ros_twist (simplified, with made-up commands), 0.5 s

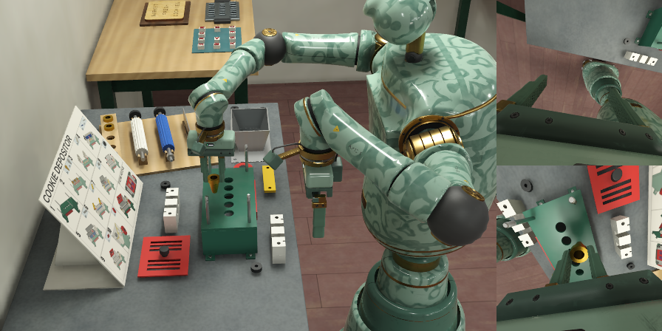R 526 -19 170, -1 1 -100, 100 -7 -1, 29. L 312 338 331, -1 0 -100, 0 -100 0, 110. Base. Camera 431 1360 1125, 1 -83 -56, -100 1 -2

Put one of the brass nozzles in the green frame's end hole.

right_twist: {linear: {x: -0.058, y: 0.071, z: -0.054}, angular: {x: -0.01, y: -0.01, z: 0.15}}
right_gripper: {position: 0.020}
left_twist: {linear: {x: 0.000, y: 0.000, z: 0.000}, angular: {x: 0.00, y: 0.00, z: 0.00}}
left_gripper: {position: 0.110}
cmd_vel: {linear: {x: 0.000, y: 0.000}, angular: {z: 0.000}}
